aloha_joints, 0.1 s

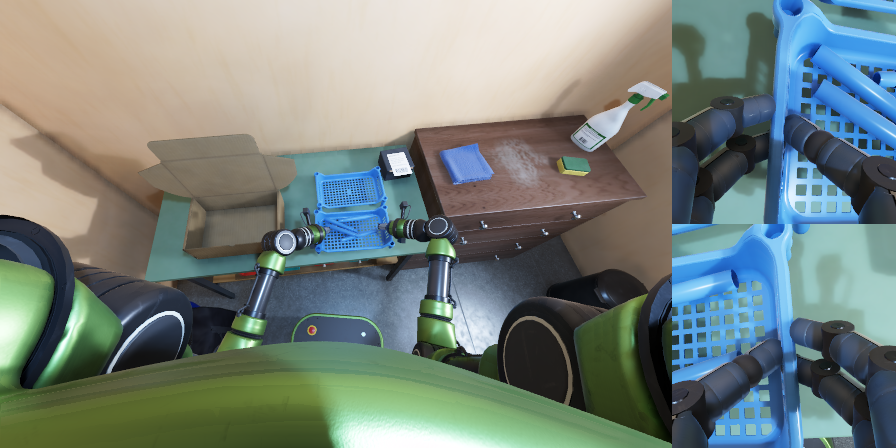R joints 9 -10 104 54 -84 63, 494 -157 850, 48 19 -86, 14 -98 -14, 0, tips 0 -7 144, 12 12 146, -12 5 145. L joints -10 -20 112 44 -55 85, 456 96 851, 52 -5 -85, 14 -98 14, 0, tips 0 6 144, 12 -13 146, -12 -5 145. Torso joints 677. Base. Camera 94 4 1661, 44 3 -90, 7 -100 0
[-0.174, -0.343, 1.962, 0.772, -0.964, 1.491, 0.00, 0.000, 0.006, 0.144, 0.012, -0.013, 0.146, -0.012, -0.005, 0.145, 0.150, -0.167, 1.817, 0.949, -1.459, 1.098, 0.00, 0.000, -0.007, 0.144, 0.012, 0.012, 0.146, -0.012, 0.005, 0.145, 0.677, 0.000, 0.000, 0.000]

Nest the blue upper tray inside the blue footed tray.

[-0.146, -0.249, 2.026, 0.717, -1.096, 1.603, 0.00, 0.000, -0.013, 0.133, 0.012, 0.004, 0.139, -0.012, 0.008, 0.139, 0.127, -0.060, 1.848, 0.938, -1.531, 1.222, 0.00, 0.000, 0.013, 0.132, 0.012, -0.008, 0.138, -0.012, -0.010, 0.137, 0.677, 0.000, 0.000, 0.000]
